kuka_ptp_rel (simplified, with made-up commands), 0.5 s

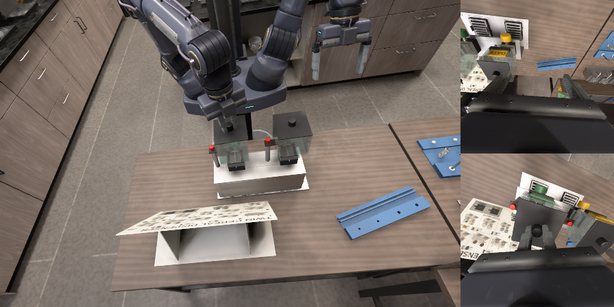R joints -33 32 -3 79 -15 76 12, 473 -17 346, 5 5 -100, -39 92 3, 20. L joints -12 -12 -8 107 -24 67 7, 378 298 403, 34 1 -94, 0 100 0, 108. Torso joints 572. Base. Camera 896 22 832, -56 -7 -83, 6 99 -13

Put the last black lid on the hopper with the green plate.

R: PTP_REL {A1 0.29, A2 0.44, A3 -0.26, A4 1.39, A5 -0.23, A6 -0.22, A7 -0.01}
R: GRIP(0.0)
